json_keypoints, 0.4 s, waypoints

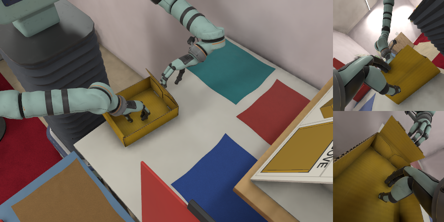R 473 43 16, 0 2 -100, 42 91 2, 27, tips 13 18 105, 18 59 106, 3 58 105. L 494 189 101, -6 -46 -89, 11 88 -47, 49, tips 12 -8 104, 18 -70 105, 4 -70 105. Base. Camera 917 -245 780, -42 41 -81, 71 71 -1
{"right": {"points": [472.6, 40.2, 135.6, 462.9, 21.3, 15.1, 482.6, 64.5, 16.1], "thumb": [12.8, 18.4, 104.8], "index": [17.8, 58.9, 105.5], "middle": [3.4, 57.9, 104.7]}, "left": {"points": [500.7, 244.1, 207.5, 498.0, 219.1, 85.1, 490.2, 158.2, 117.4], "thumb": [12.2, -8.0, 104.4], "index": [18.1, -69.5, 105.1], "middle": [3.6, -70.4, 105.2]}, "base": [0.0, 0.0, 0.000]}

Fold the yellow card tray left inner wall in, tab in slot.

{"right": {"points": [472.3, 38.8, 128.1, 466.3, 27.9, 7.6, 479.8, 57.5, 8.7], "thumb": [12.8, 23.4, 104.6], "index": [17.7, 59.0, 105.5], "middle": [3.4, 58.1, 104.8]}, "left": {"points": [499.3, 223.9, 200.2, 496.4, 202.6, 77.0, 488.5, 139.9, 108.2], "thumb": [12.2, -7.9, 104.4], "index": [17.1, -71.0, 105.0], "middle": [4.4, -71.5, 105.3]}, "base": [0.0, -0.1, 0.000]}
